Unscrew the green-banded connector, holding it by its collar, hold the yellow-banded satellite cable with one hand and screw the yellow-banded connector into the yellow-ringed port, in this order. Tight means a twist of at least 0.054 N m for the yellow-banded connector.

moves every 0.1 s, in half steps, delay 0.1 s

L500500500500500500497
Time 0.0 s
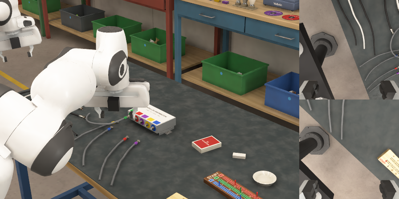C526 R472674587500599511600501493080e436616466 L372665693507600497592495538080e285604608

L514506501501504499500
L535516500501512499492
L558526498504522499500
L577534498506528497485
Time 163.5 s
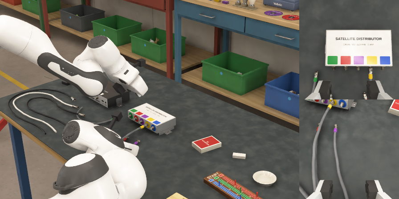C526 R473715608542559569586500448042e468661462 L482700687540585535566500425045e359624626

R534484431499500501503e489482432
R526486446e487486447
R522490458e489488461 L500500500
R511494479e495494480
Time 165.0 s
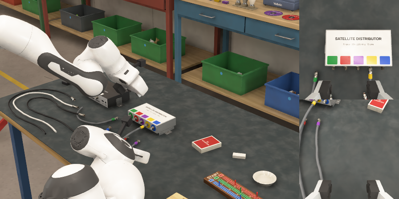C526 R480711595541560568586500448045e465658449 L482700687540585535566500425045e359624626

done
